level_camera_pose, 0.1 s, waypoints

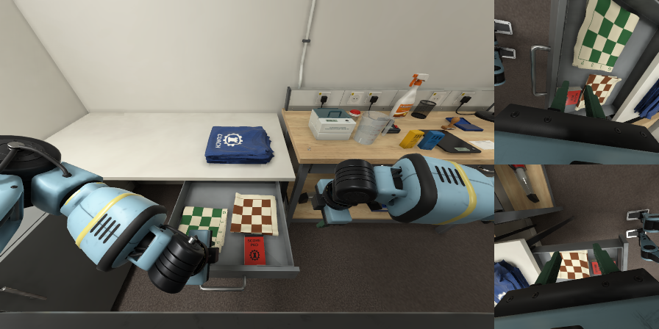R 220 452 277, 1 97 24, 1 24 -97, 60. L -110 517 190, 7 91 42, 0 -42 91, 29. Base. Head 0 42. Camera 1415, 0 67 74, 100 0 0
R555613319501597524501524403060 L473629298507591542500458591029 B500500500 E500500

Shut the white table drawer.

R555613319501597525501525403060 L479639284500587549500451587029 E499500
